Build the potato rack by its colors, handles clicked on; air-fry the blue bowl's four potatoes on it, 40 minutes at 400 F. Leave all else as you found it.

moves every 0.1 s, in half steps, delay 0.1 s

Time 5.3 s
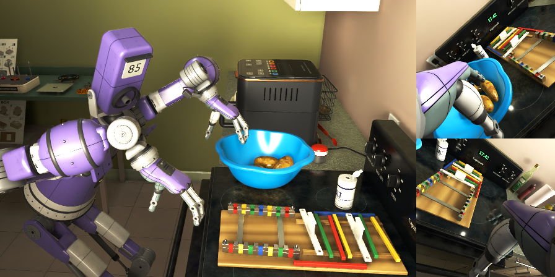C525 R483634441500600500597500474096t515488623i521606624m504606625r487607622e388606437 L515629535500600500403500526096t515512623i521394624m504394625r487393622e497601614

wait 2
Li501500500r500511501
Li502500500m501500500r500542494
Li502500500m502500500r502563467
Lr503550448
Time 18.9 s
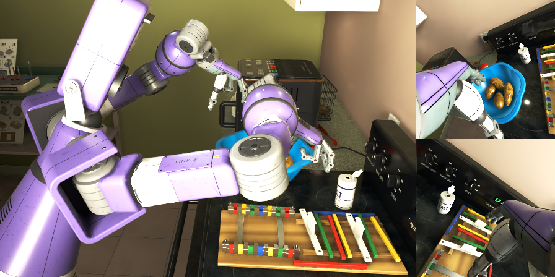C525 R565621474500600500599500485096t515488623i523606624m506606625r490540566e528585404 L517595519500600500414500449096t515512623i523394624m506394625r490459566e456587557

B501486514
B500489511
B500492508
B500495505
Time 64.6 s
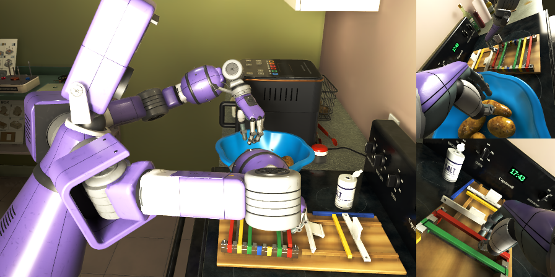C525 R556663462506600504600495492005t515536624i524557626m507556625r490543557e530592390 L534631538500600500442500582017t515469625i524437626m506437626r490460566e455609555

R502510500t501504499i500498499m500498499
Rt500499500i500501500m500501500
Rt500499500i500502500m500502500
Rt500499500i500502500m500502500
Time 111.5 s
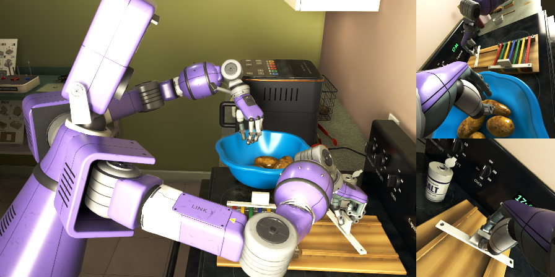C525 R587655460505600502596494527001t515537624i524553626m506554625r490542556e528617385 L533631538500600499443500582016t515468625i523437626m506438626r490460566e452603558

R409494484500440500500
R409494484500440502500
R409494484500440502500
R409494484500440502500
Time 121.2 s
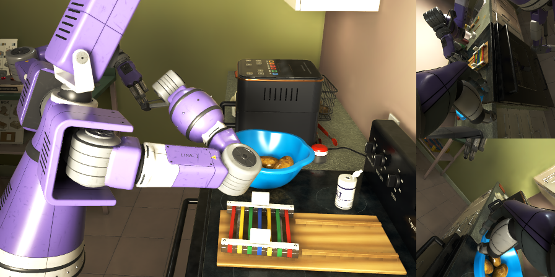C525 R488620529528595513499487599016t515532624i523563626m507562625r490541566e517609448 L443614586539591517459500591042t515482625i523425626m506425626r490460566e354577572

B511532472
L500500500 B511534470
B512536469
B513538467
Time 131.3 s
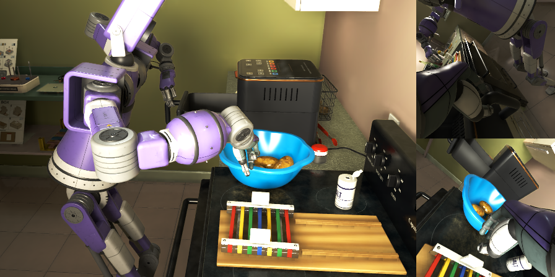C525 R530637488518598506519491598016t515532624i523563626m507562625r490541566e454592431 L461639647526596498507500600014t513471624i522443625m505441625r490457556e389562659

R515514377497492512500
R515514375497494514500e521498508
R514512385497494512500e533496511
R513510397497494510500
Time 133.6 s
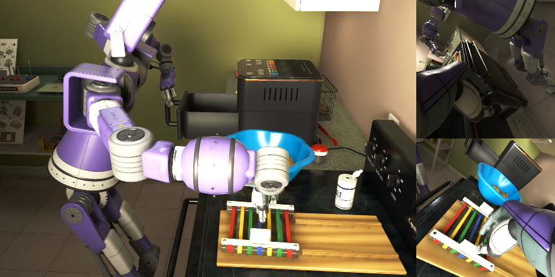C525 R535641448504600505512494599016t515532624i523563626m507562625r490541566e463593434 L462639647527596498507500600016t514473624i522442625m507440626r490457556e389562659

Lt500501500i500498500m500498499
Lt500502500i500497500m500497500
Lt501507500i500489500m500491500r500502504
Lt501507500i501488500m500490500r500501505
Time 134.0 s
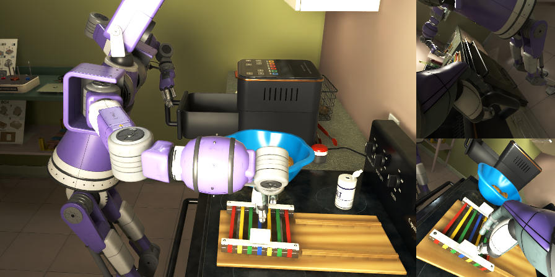C525 R535641448504600505512494599016t515532624i523563626m507562625r490541566e463593434 L461640647527596498507500600025t514476624i522437625m507435625r490458557e389562659

L502500500t501503500r500501505
Li501496500r500501506
hold
Lr500501504
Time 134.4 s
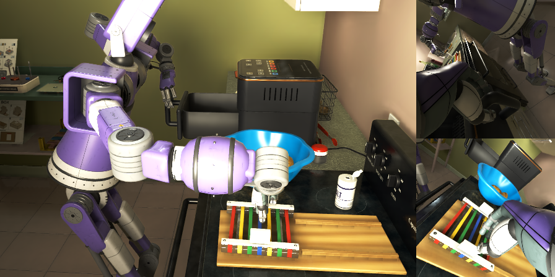C525 R535641448504600505512494599016t515532624i523563626m507562625r490541566e463593434 L462640647527596498507500600036t515479624i523428625m507428625r490460564e389562659

L498498500
L494496501r500500501
L494496501500500502500
hold
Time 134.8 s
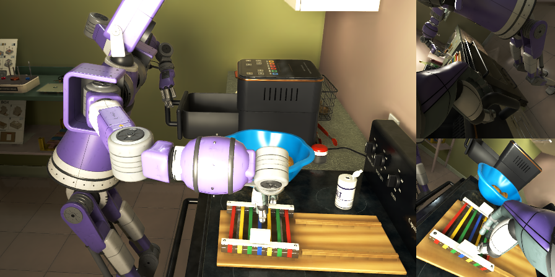C525 R535641448504600505512494599016t515532624i523563626m507562625r490541566e463593434 L461639647526596498507500600036t515479624i523428625m507428625r490460566e389562659

hold
L500496500
L500488500
L498476500
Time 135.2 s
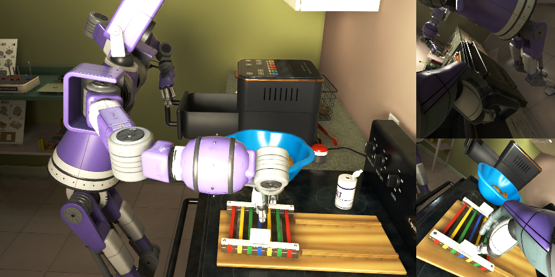C525 R535641448504600505512494599016t515532624i523563626m507562625r490541566e463593434 L461638647526597498507500600036t515479624i523428625m507428625r490460566e389562659

L500462500
L500452500i500501500m500501500e481510488
L513456489500504500500t500495500i500505500m500505500e491530507
L532470473500514502500e519538534
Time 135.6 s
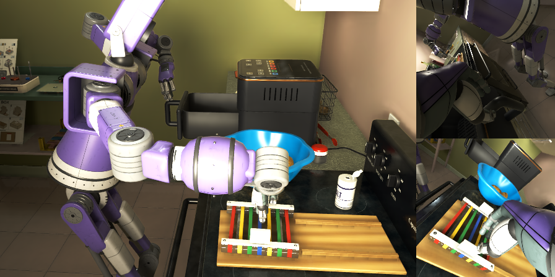C525 R535641448504600505512494599016t515532624i523563626m507562625r490541566e463593434 L461629646526597498507500600033t515478624i523430625m507430625r490460566e386563657

L556476453501524506500i500505500m500505500e563524558
L572478438503532508500t500496500i500505500m500505500
L579476423503536508500
L578476414501540508500t500496500
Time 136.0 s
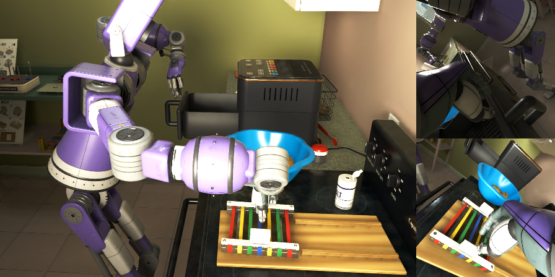C525 R535641448504600505512494599016t515532624i523563626m507562625r490541566e463593434 L474624634520598495528499596021t515473624i523436626m507436625r490460566e404568670

L572478410501540508500t500498500i500502500m500501500
L569480404501540508500t501493499i500504499m500504499r500500498
L563482397501530506500t500499500i500501500m500501500r500499500
L557484393500514504500i500498500m500499500r500500501
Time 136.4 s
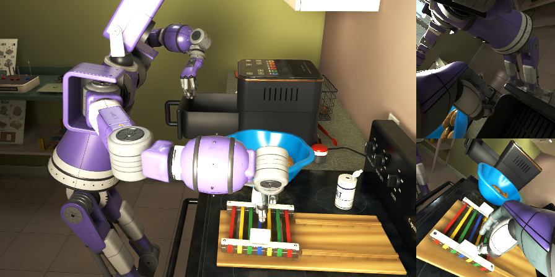C525 R535641448504600505512494599016t515532624i523563626m507562625r490541566e463593434 L488620615512599493552500585014t515468624i523439625m507439625r490460565e439583679

L548486388498502504500r500500501
L540490383498494504500
L532492382498490504500
L526494384498490504500
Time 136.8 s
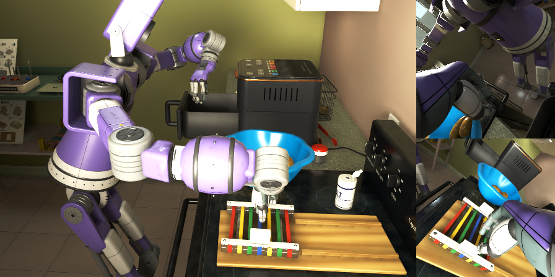C525 R535641448504600505512494599016t515532624i523563626m507562625r490541566e463593434 L496618592510599493550501586018t515470624i523436625m507437625r490460566e470600670

L518498389498490502500
L511500399498492502500
L507502416498494502500
L505502442498496502500
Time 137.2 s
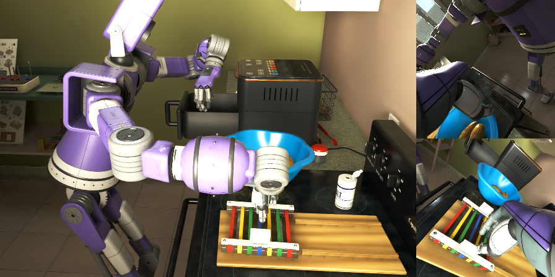C525 R535641448504600505512494599016t515532624i523563626m507562625r490541566e463593434 L499618571508599493545503589018t515470624i523436625m507437625r490460566e488604656

L503500468
hold
hold
hold
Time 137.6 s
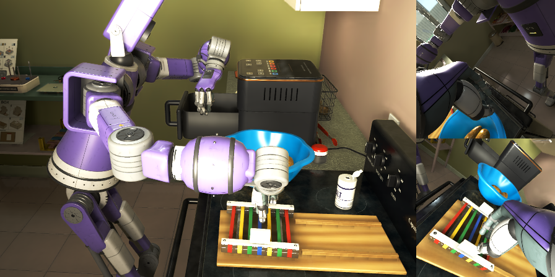C525 R535641448504600505512494599016t515532624i523563626m507562625r490541566e463593434 L500618567508599492544504589018t515470624i523436625m507437625r490460566e491605653

hold
Le497488506
Le495470514
Le492454519
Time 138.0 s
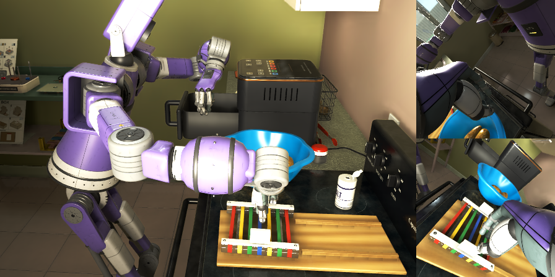C525 R535641448504600505512494599016t515532624i523563626m507562625r490541566e463593434 L500618567508599492544504589018t515470624i523436625m507437625r490460566e490602654

Le488446523
Le488446519
L500500500e489448515
Le489452511
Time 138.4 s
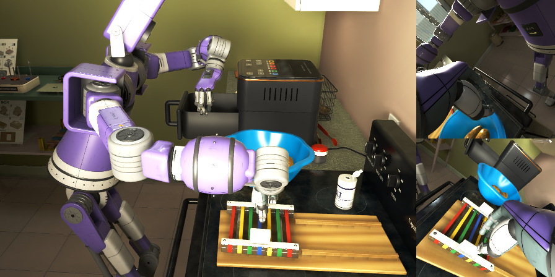C525 R535641448504600505512494599016t515532624i523563626m507562625r490541566e463594434 L500618567508599492545504589018t515470624i523436625m507437625r490460566e488591658

Le489454509
L500500500500498500500
hold
hold
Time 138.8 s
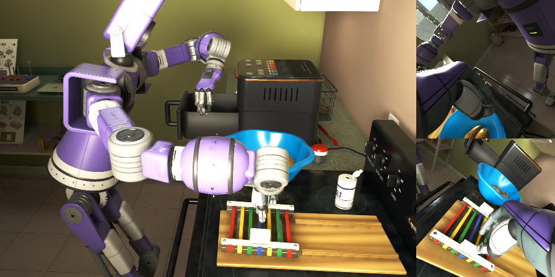C525 R535641448504600505512494599016t515532624i523563626m507562625r490541566e463593434 L500618567508599492544504590018t515470624i523436625m507437625r490460566e487585659

L502500482500498500500
L503502462500496500500
L506504430500490502500
L508506406500486502500e558484433
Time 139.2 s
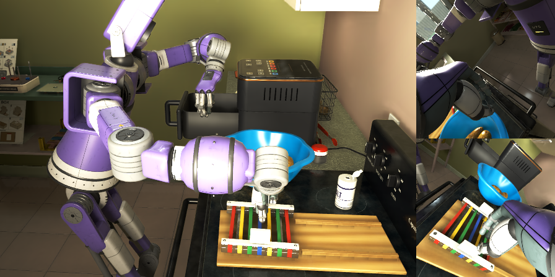C525 R535641448504600505512494599016t515532624i523563626m507562625r490541566e463593434 L500618560508599492541504591018t515470624i523436625m507437625r490460566e492585654

L508508384500482502500e566476411
L509508376500482502500e563476399
L513510371498480502500e558480389
L519514371498480502500e548484386
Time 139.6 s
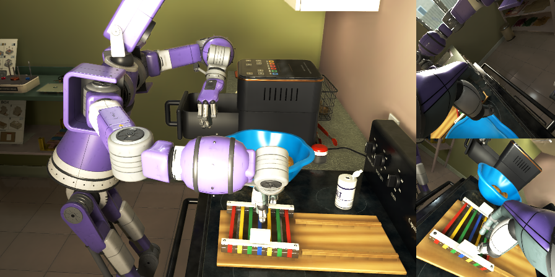C525 R535641448504600505512494599016t515532624i523563626m507562625r490541566e463593434 L502620535507600494529504596018t515470624i523436625m507437625r490460566e505580634

L533520378498480502500
L546526386498482502500
L563538395498486502500
L578544406500492502500
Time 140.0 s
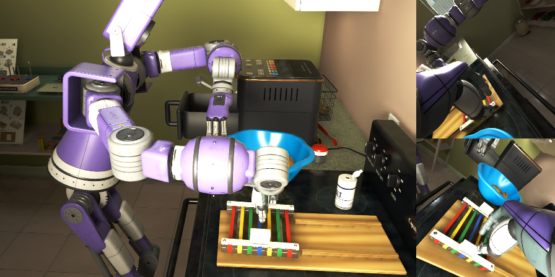C525 R535641448504600505512494599016t515532624i523563626m507562625r490541566e463593434 L511625512505600494517505598018t515470624i523436625m507437625r490460566e512582611

L589550417500494502500e508538408
R500502500 L595554428500496502500e502540412
R500508500 L592556440498496500500e497542417
R500518498 L579554451498496500500
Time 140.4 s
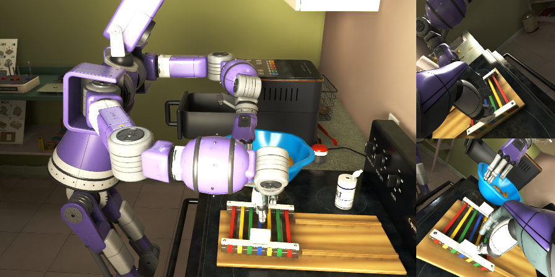C525 R535642448504600505512494599016t515532624i523563626m507562625r490541566e463594434 L529636496503600495514505599018t515470624i523436625m507437625r490460566e512590593

R500522500 L559550465500496500500
R500524500 L542548480
R500524500 L529544490
R500522500 L520538496
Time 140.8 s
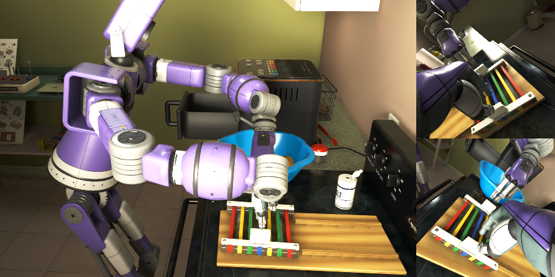C525 R535647448504600505512494599016t515532624i523563626m507562625r490541566e463595435 L539646491502600495512505599018t515470624i523436625m507437625r490460566e510597583

R500514502 L510522499
hold
L500500500
hold
R500502498t500499500m500501500 L500502500
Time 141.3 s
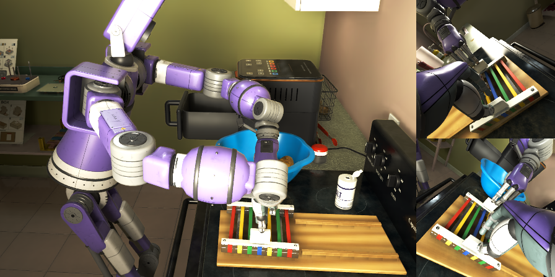C525 R535648448504600505512494599016t515532624i523563626m507562625r490541566e463596435 L540648491503600495512505599018t515470624i523436625m507437625r490460566e510598581

R500510500 L500512502
R498520502 L500522504
R498528504 L500528502
R500532502 L502530500
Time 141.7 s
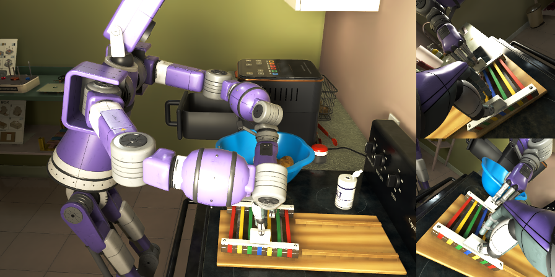C525 R535652448504600505512494599017t515531624i523563626m507563625r490541566e463597435 L540652491503600495512505599018t515470624i523436625m507437625r490460566e509601582

R500530500 L500530500
R500528498498502500500 L500528500
R500516500 L500516500
R500506500500500500500
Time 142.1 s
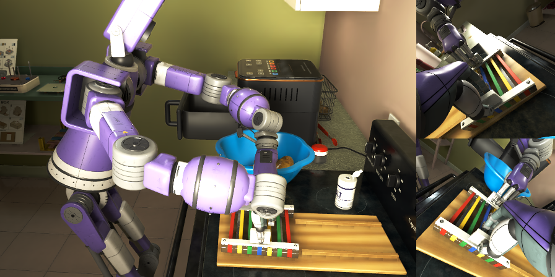C525 R535657448504600504512495599017t515531624i523563626m507563625r490541566e463599435 L540657491503600495512505599018t515470624i523436625m507437625r490460566e509604581

R500500500
Rt500503500i500496500m500498500 Lt500497500i500502500m500503500
Rt500505500i500494500m500496500 Lt500495500i500505500m500505500
Rt500505500i500494500m500496500 Lt500495500m500505500
